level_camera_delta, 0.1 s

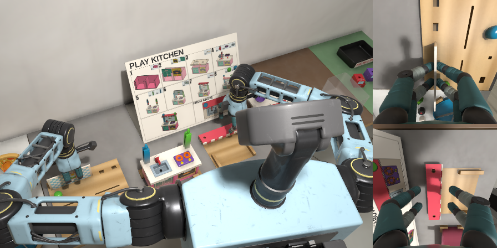R 233 1035 797, 0 100 0, 44 0 -90, 51, tips 19 -34 131, 19 34 131, -19 34 131, -19 -34 131. L -281 1044 569, 0 100 0, 44 0 -90, 0, tips 19 8 131, 19 -7 131, -19 -7 131, -19 8 131. Base. Camera 1109, 6 80 60, 100 -7 0

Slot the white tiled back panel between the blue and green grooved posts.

R500500500500500500501t500500500i500500500m500500500r500499500 L500487501500500500501t500488493i500519490m500517489r500482489 B500500500
